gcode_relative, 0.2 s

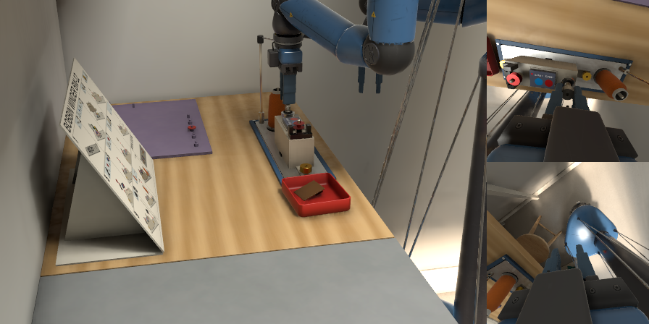R 258 -185 911, 0 0 -100, -94 -34 0, 33. L 362 82 952, 1 0 -100, 62 -79 0, 23. Base. Camera -351 1471 1480, 47 -78 -41, -86 -51 -3

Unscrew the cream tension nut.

T2 G91 G1 X-0.1 Y0.3 Z0.1 A0.0 B0.0 C23.7 S0.0
